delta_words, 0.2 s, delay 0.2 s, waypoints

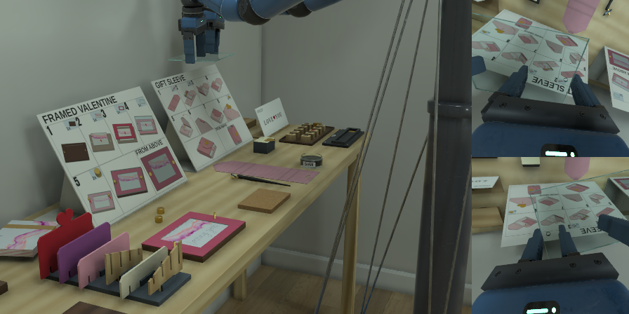R -80 241 2090, -5 98 -17, -29 -18 -94, 34. L -124 242 1944, 3 100 9, -29 10 -95, 85. Base. Camera 1371, 0 28 96, 100 0 0

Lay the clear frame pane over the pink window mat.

R up 2 near 5 tipaway 0 close 1 L right 2 up 2 tipaway 0 close 1 B482610542
